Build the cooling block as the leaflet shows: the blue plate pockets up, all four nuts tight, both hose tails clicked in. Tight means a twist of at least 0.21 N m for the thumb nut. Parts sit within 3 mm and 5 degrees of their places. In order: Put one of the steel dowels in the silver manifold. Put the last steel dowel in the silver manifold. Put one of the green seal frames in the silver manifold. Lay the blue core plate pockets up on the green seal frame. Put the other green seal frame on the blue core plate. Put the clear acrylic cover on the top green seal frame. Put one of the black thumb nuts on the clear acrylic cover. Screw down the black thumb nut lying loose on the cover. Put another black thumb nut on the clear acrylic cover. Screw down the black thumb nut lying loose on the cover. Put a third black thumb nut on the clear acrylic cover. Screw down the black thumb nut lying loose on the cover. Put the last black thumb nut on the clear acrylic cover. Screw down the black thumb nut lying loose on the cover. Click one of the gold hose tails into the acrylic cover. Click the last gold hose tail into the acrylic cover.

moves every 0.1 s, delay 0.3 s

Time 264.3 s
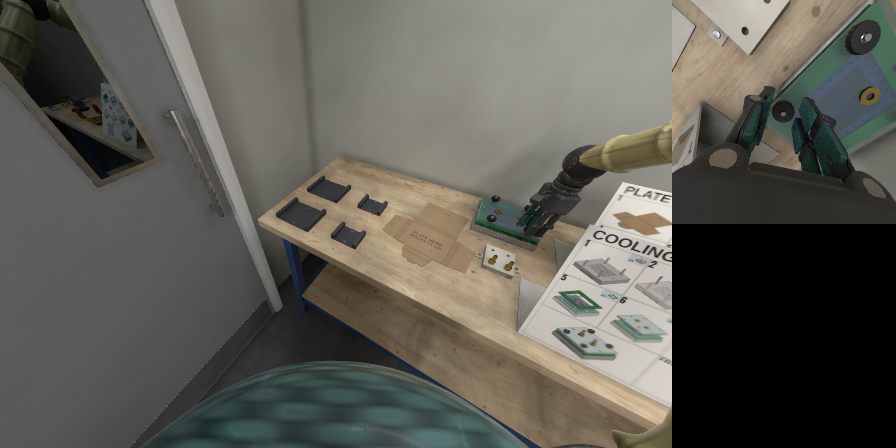C545 R657632380500600500496500600035e641499286

R499500500500442499500e525526484
R499499500500444499500
R499500499500445500500e520525487
R499500500500446500500
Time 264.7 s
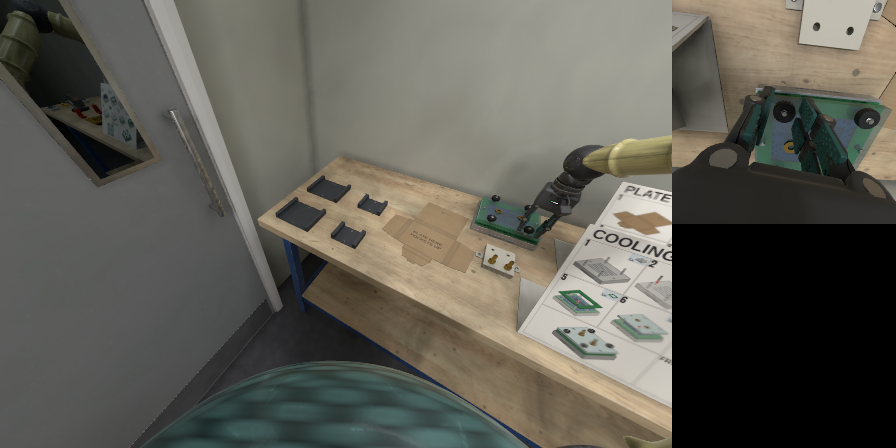C545 R657632380500600500420500560035e654509278

R499500500500446500500e515522490
R499499500500446500500
R499500500500446499500e512520492
R499500500500446499500
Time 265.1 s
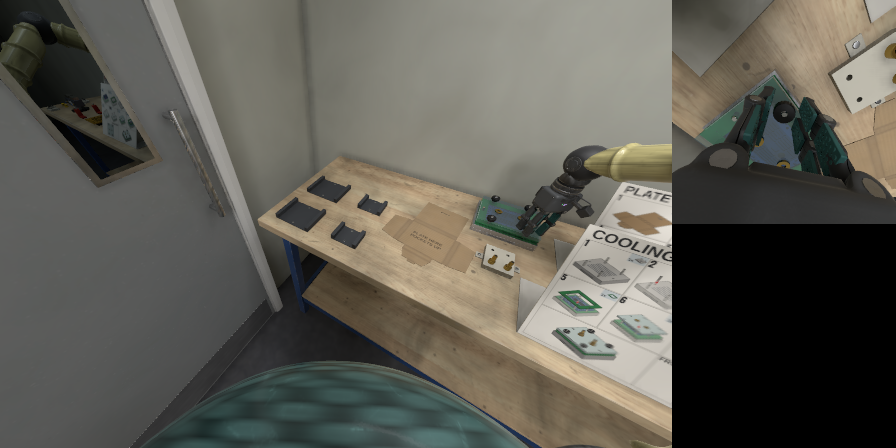C545 R657632380500600500402500481035e663520272

R499500499500446500500e510518493
R499499500500447500500
R499499500500448500500e508516495
R499499500500449500500
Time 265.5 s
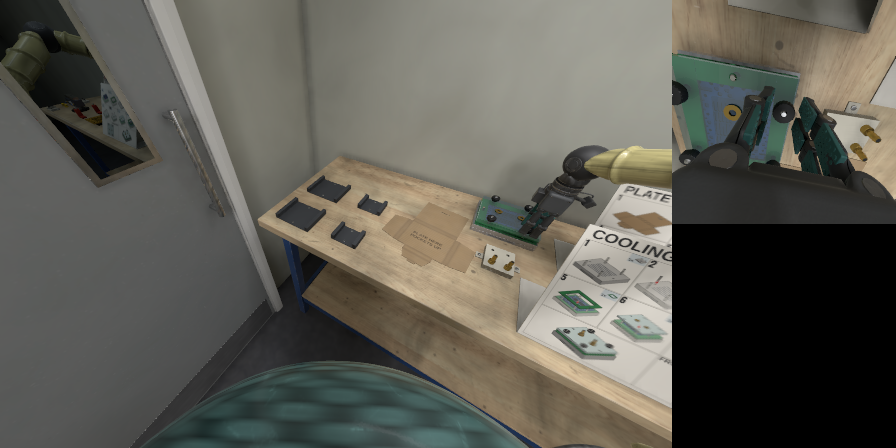C545 R657632380500600500446500416035e668528269

R499500500500449499500e508518494
R499500500500448499500e508520495
R500500499500448500500
R500499500500452500500e506515495
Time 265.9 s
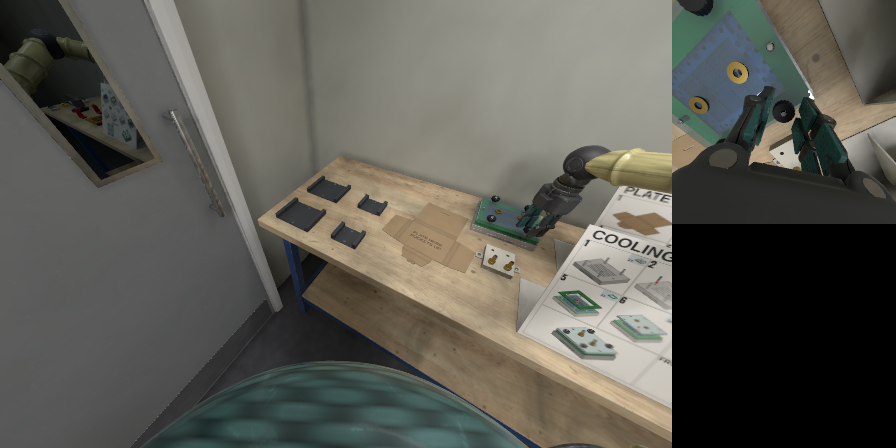C545 R657632380500600500521500402035e672535266

R499499500500458500500
R499500499500470500500
hold
R499499500500497500500
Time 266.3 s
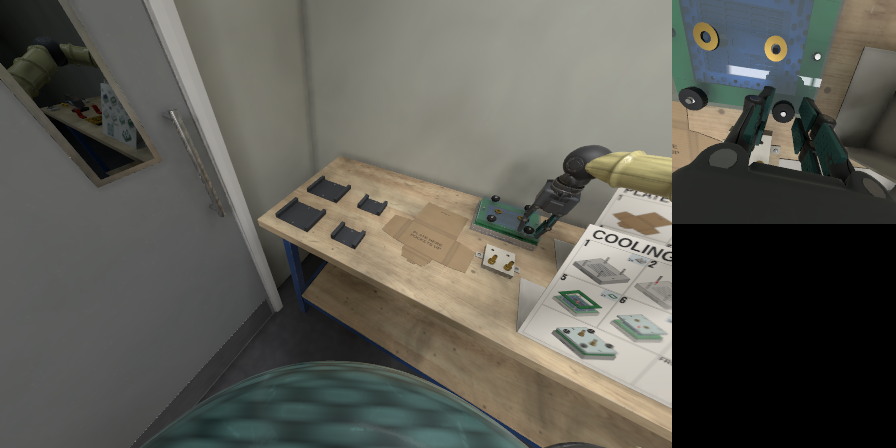C545 R657632379500600500581500441035e674542265

hold
hold
R499500500500515500483e501502498
R499500500500531500500
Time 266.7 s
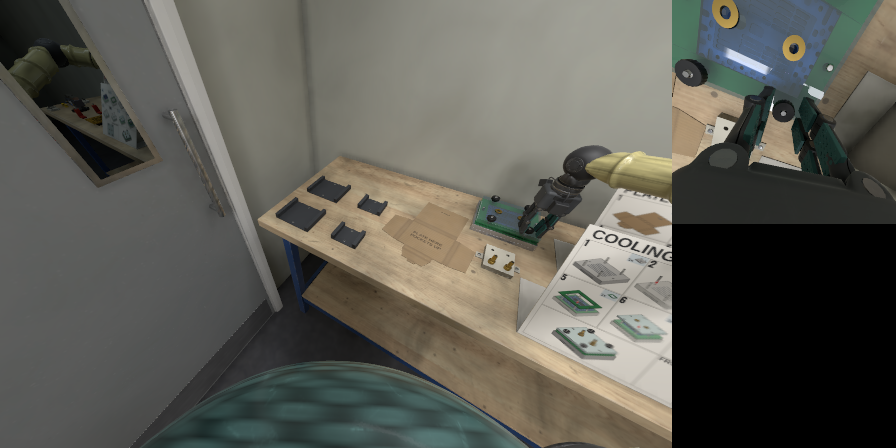C544 R657632379500600500591500459035e675544264

R499499500500543500500e493480504
R499499500500549500500
R499499500500552500500
R500499500500552500500
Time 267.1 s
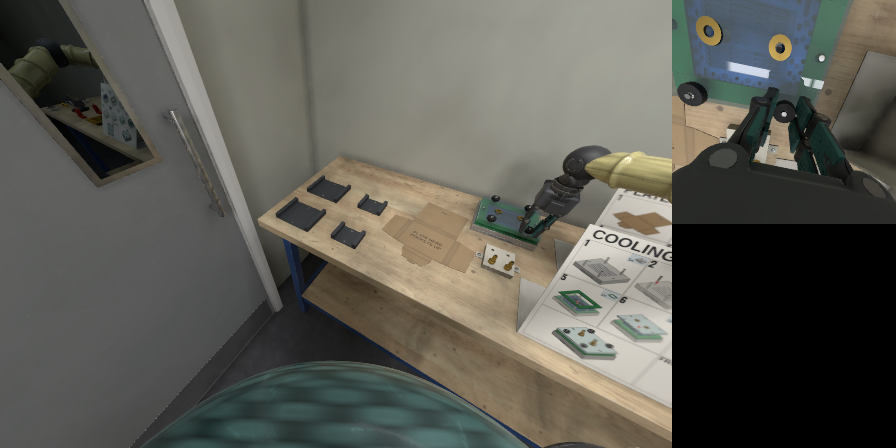C545 R657632379500600500575500433025e675544264

R500499499500552500500e494487504
R500498499500552500500
R500498499499552500500e492485505
R499498500499553500500
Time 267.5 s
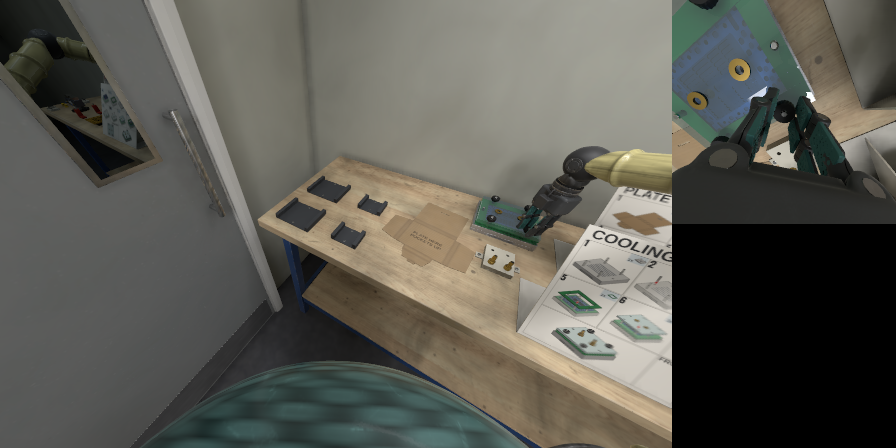C545 R657632380500600500507500400025e672535266

R499498500499553500500e491483507
R499498499500554500500
R500498499500554500500e489481506
R500498499499555500500
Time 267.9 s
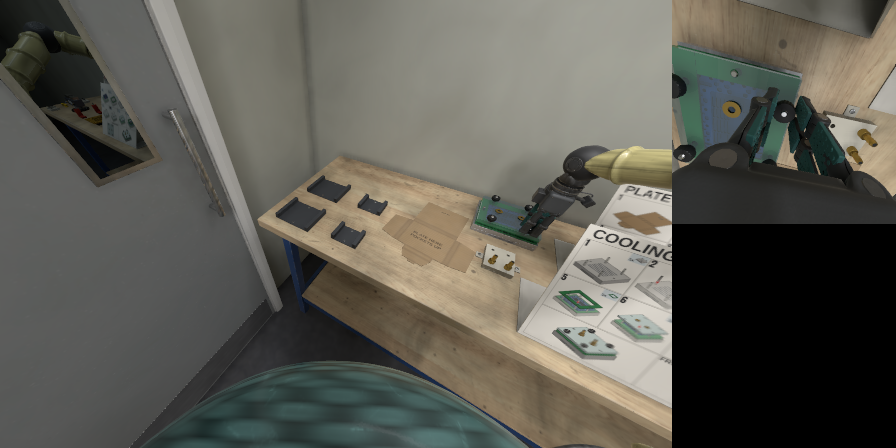C545 R657632380500600500434500425025e668529268

R499498499499554501500e485478510
R499498499500555500500e483477511
R499498499500556500500
R499498499500557500500e479476514
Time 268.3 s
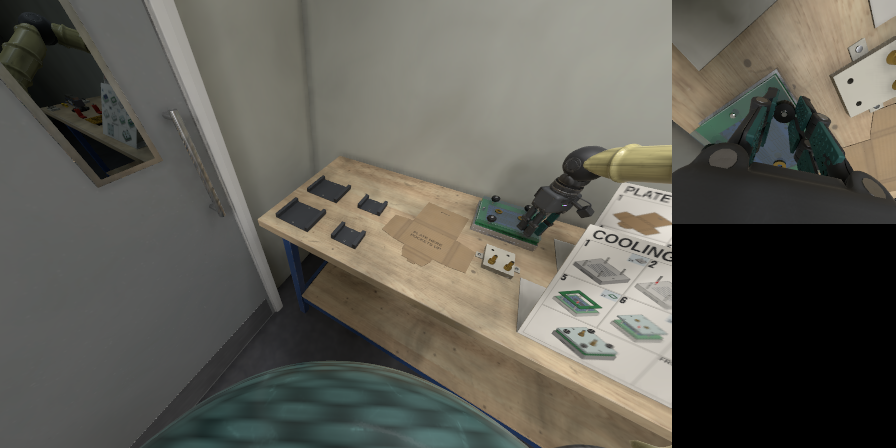C545 R657632380500600500400500496025e663521272

R499498499500558500500
R499498499500558500500e473474518
R499498499499560500500
R499498500499560501500e468476522
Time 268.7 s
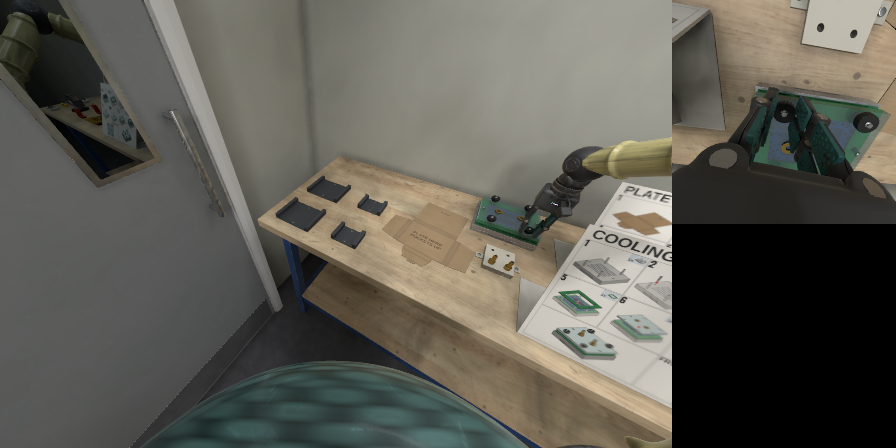C545 R657632380500600501430500572025e656511277

R499498500500559500500e467478522
R499498500500560500500
R499498500500559500500e463481525
R499498500499555499500
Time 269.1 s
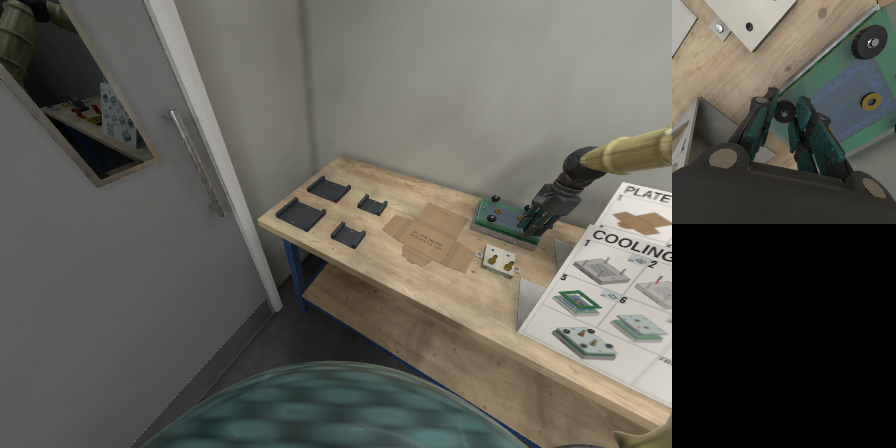C545 R657632379499600500512500599025e643500285

R499498500499546500500e469488521
R499497500500524500510
R500498500500495499500
R500498500500470499500e518506487
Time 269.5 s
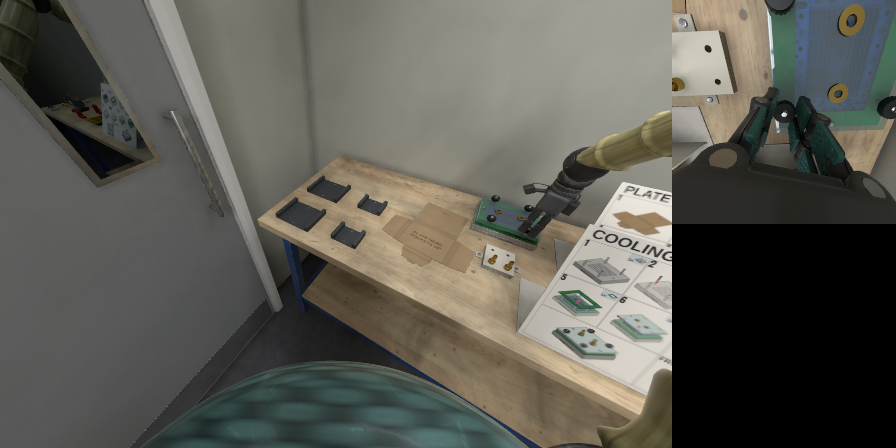C545 R657632379500600500582500557025e628492296

R499499500500454500500
R500500499500446500500e535515476
R500500499500443499500e535518476
R499500500500443499500
